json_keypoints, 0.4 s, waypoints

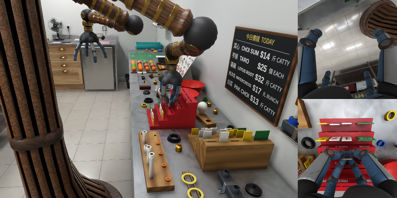R 569 -113 126, -1 0 -100, 94 35 -1, 9, tips 0 -15 178, 14 -2 178, -2 13 179, -15 1 178. L 299 504 278, 0 0 -100, 0 -100 0, 195, tips 0 110 179, 110 0 179, 0 -110 179, -110 0 179. Base. Camera -86 -1006 602, 46 79 -39, 87 -50 2
{"right": {"points": [570.7, -112.3, 246.0, 556.0, -117.7, 126.2, 582.9, -107.8, 125.9], "thumb": [0.0, -15.0, 177.9], "index": [13.7, -1.7, 178.5], "middle": [-2.1, 13.2, 178.9], "ring": [-15.3, 0.6, 178.1]}, "left": {"points": [299.6, 503.5, 397.6, 299.3, 395.9, 277.5, 299.3, 611.3, 277.7], "thumb": [0.0, 109.7, 178.9], "index": [109.7, 0.0, 178.8], "middle": [0.0, -109.8, 178.8], "ring": [-109.8, 0.0, 178.8]}, "base": [0.0, 0.0, 0.000]}

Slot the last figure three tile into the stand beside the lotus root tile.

{"right": {"points": [571.0, -115.5, 273.5, 542.4, -125.6, 153.9, 596.8, -106.0, 153.2], "thumb": [0.0, -28.7, 178.3], "index": [29.4, -0.4, 178.9], "middle": [0.0, 29.8, 178.4], "ring": [-28.9, -0.5, 178.5]}, "left": {"points": [299.4, 503.5, 397.7, 299.2, 395.8, 277.6, 299.3, 611.2, 277.7]}}
